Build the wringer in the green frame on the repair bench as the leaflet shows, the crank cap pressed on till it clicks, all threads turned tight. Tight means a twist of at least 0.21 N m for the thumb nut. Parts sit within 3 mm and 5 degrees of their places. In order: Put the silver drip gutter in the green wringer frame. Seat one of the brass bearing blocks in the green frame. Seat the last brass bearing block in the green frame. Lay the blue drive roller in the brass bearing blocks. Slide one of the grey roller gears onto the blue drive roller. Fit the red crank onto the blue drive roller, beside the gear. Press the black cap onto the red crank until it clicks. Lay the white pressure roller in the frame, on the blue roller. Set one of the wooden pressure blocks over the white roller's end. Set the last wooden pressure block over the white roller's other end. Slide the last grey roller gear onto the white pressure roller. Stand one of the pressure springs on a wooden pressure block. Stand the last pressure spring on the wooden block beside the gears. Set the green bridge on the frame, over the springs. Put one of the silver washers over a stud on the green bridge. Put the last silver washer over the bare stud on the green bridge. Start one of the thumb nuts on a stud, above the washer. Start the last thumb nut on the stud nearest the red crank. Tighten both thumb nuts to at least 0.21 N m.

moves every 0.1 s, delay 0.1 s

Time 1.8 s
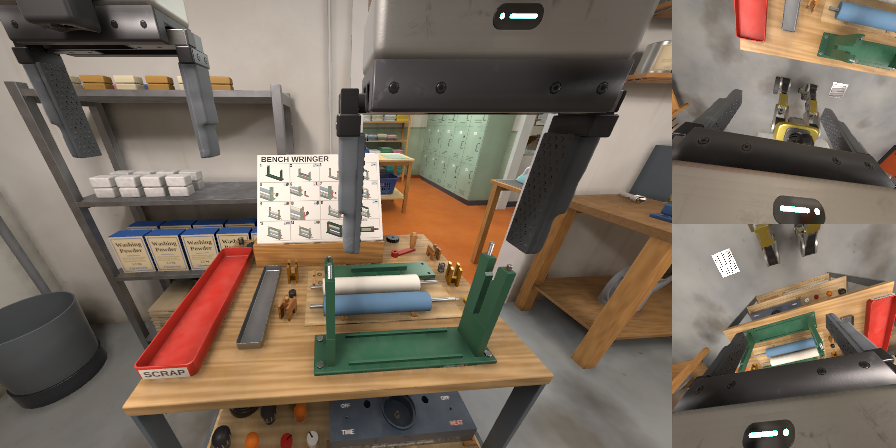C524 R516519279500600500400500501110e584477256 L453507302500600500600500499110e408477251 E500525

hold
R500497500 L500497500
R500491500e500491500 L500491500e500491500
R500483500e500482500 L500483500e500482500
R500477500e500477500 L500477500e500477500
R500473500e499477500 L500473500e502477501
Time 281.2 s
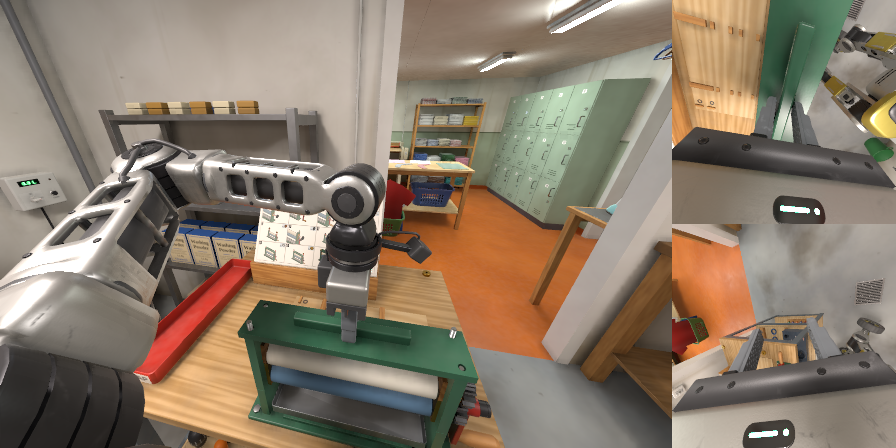C525 R612553229530588538490542410061e602536144 L504573307500600500479500402027e435518327 E537525

hold
L500495499
L500484499
L498474504e496488495
L494467511
L488479523
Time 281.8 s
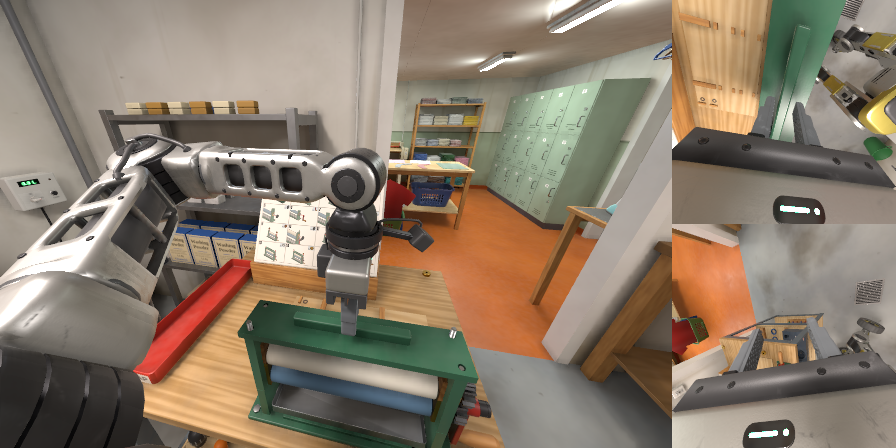C525 R612553229530588538490542410061e602536144 L504565308500600500479500402027e433514325 E537525

L482505537
L477526546
L476534548
L477536547
L477536546
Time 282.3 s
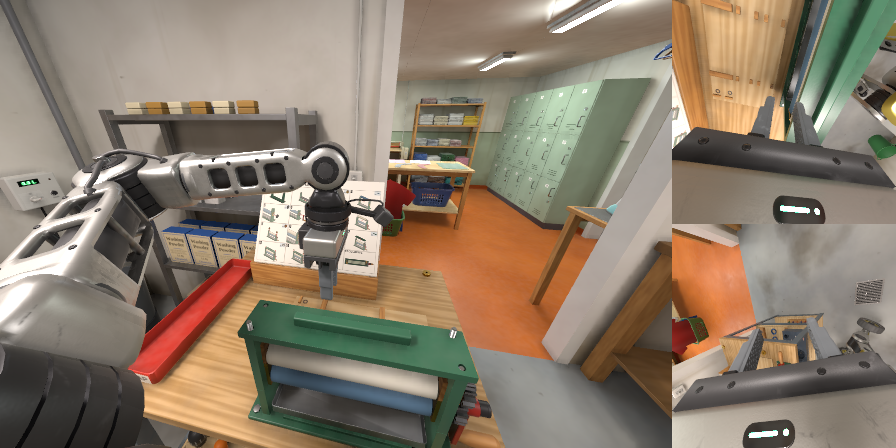C525 R612553229530588538490542410061e602536144 L494572329500600499479499402027e421525323 E537525

L477537546e488513495
L478537546e491509496
L478538545
L478539544
L479540544
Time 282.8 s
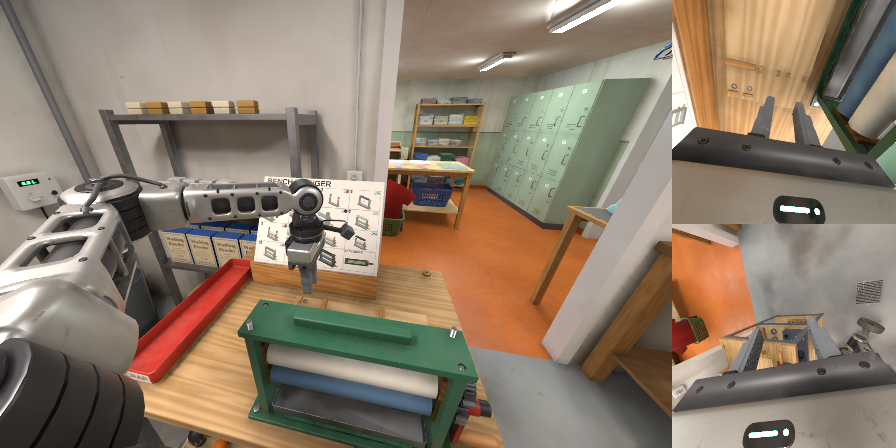C525 R612553229530588538490542410061e602536144 L482592353500600499479499402027e417531321 E537525

L480541543
L483541535
L488539525
L494532514
L499523506
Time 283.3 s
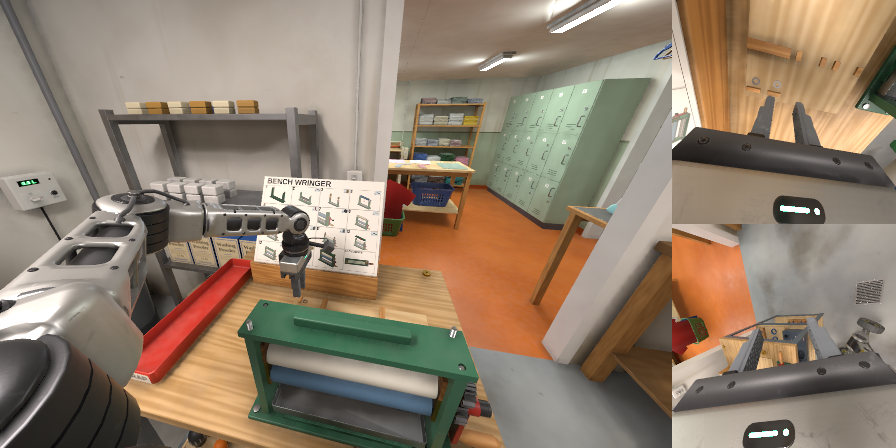C525 R612553229530588538490542410061e602536144 L473613371500600499479499402027e423537325 E537525

L501513501e503501502
Le501499501
hold
L500500500
hold
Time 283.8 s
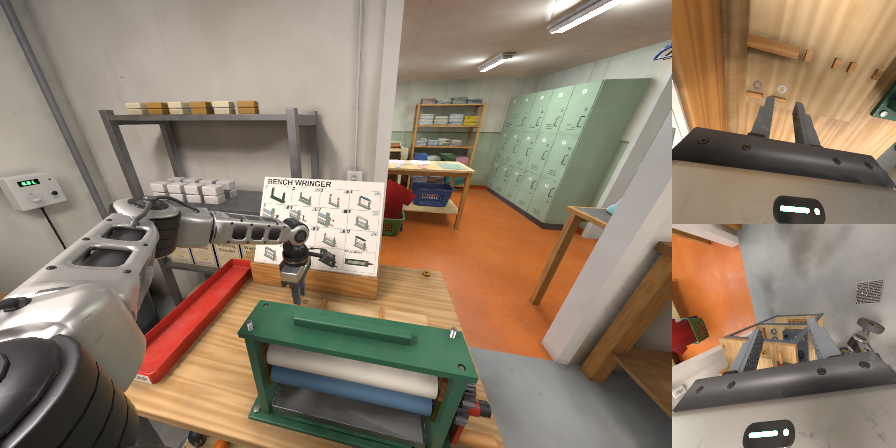C525 R612553229530588538490542410061e602536144 L473618372500600500479500402027e424537325 E537525

hold
L502512502
L503525503
L502529503
L501525501
L500519500
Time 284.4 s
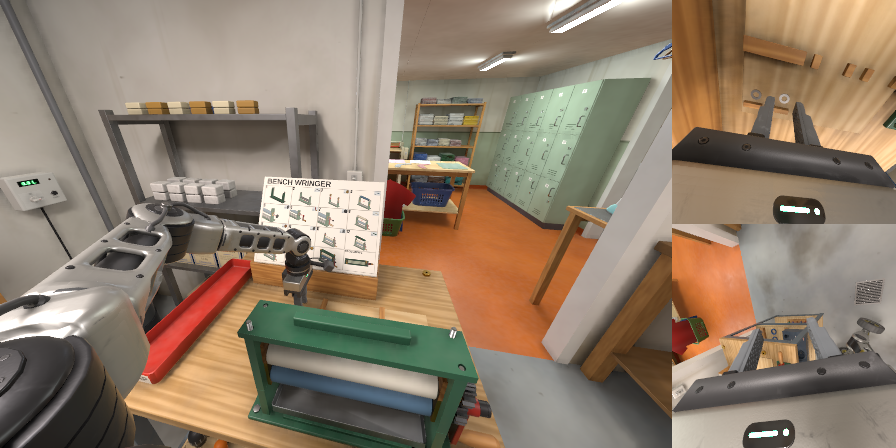C525 R612553229530588538490542410061e602536144 L473628373500600500479500402027e428541327 E537525

L500513500
L500506500
hold
hold
L500501500500500500486
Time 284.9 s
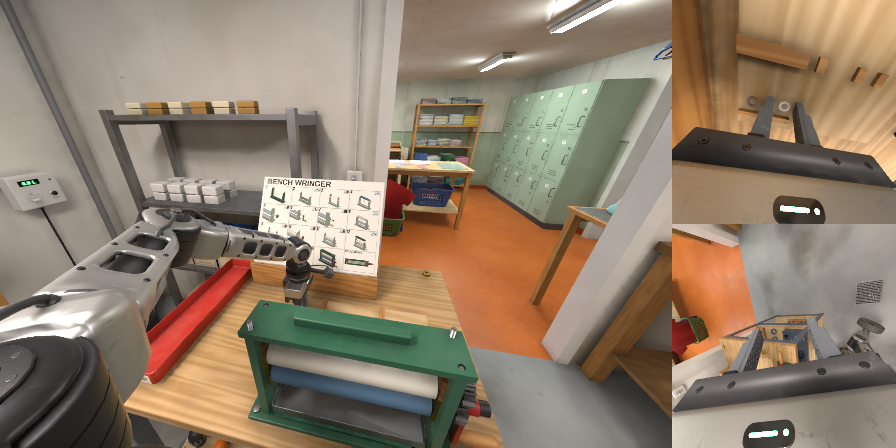C525 R612553229530588538490542410061e602536144 L473632373500600500479500402027e429543327 E537525

hold
hold
hold
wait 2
L500490500e497493499
L501477499500501500500e492488497
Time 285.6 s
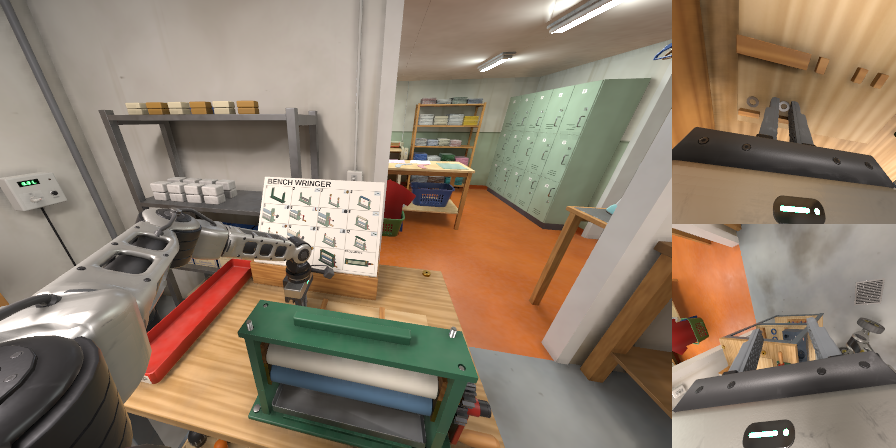C525 R612553229530588538490542410061e602536144 L473631373500600500479500402015e429543327 E537525

L505462495500504500500e489484496
L511454489500508500500
L522454479500511500500
L530460470500514500500
L535464465499516500500
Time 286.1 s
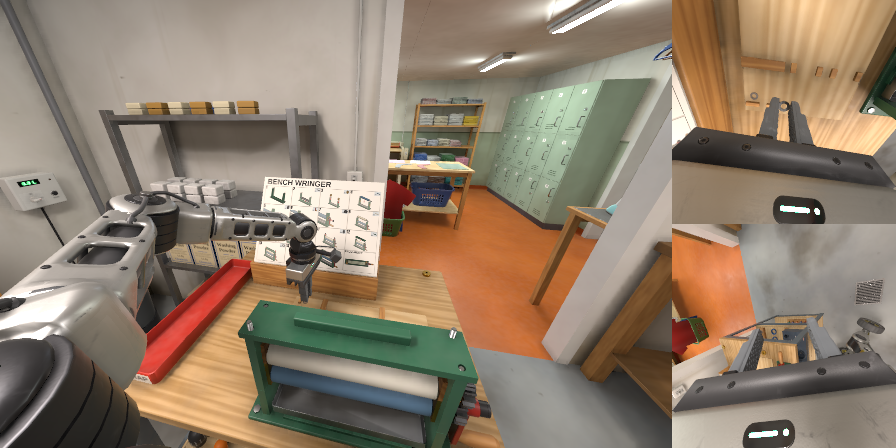C525 R612553229530588538490542410061e602536144 L480610366500600501467501406015e424536325 E537525

L536466464499517500500
L537467464500517500500e514485505
L538467463500518500500e519482506
L538468462499519500500
L538469463499519500500
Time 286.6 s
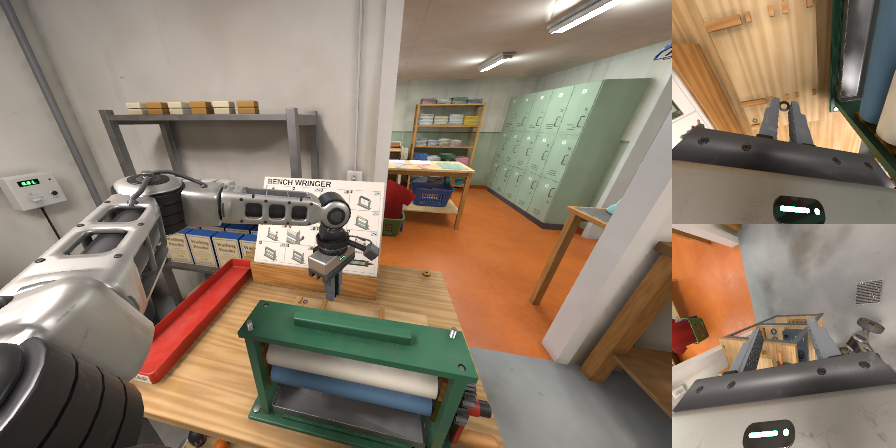C525 R612553229530588538490542410061e602536144 L500592346500600501438501421015e429528327 E537525

L537469463500519500500
L538469462500520500500
L538469462499519500500e536481503
L538470463499518500500e539479500
L538470462500518500500e541480498
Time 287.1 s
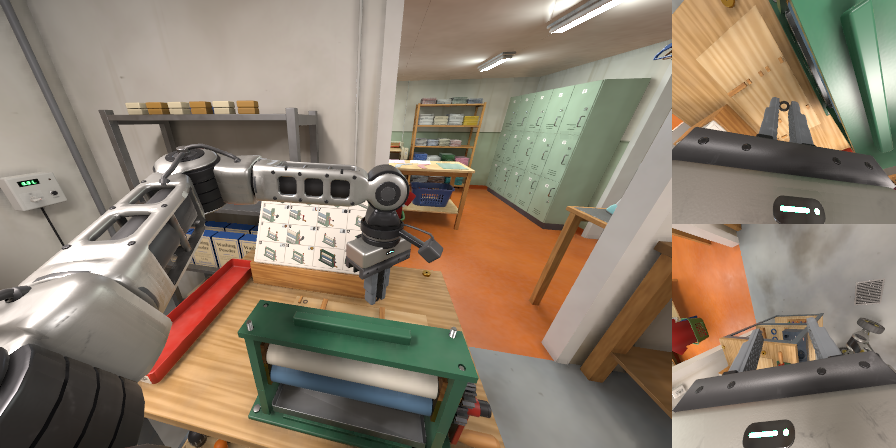C525 R612553229530588538490542410061e602536144 L522573324500600500413500451015e450517329 E537525

L539471461500517500500e543482495
L539473461500516500500e544483492
L538478463499514500500e543485489
L530492470499511499500
L521507479500508499500
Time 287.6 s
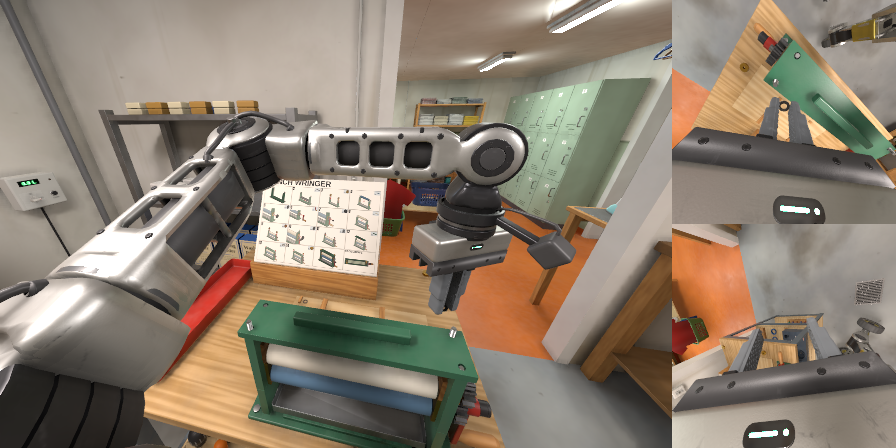C525 R612553230530588538490542410061e602536144 L541562304500600500403500477015e472509325 E537525

L511514489500505500500
L504514496500503500500
L500509500
hold
hold
